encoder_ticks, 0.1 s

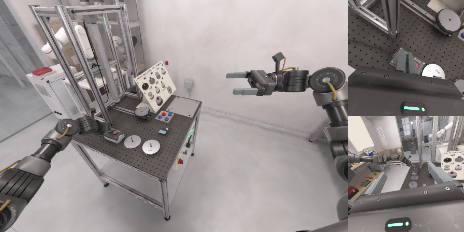R joints 47 58 -9 94 -67 40 -120, 547 -331 1239, 29 95 -7, 96 -29 3, 110. L joints 55 23 -43 57 -40 -35 -118, 792 254 887, 68 -15 -72, -22 -98 0, 5. Torso joints 771. Base. Camera 133 -18 1476, 74 -16 -65, -21 -98 0
2583,2705,1950,3119,1291,2506,683,110,2673,2313,1554,2699,1597,1646,710,5,771,0,0,2048

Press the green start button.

2583,2706,1950,3119,1291,2506,683,110,2666,2306,1541,2675,1625,1664,693,0,771,0,0,2048
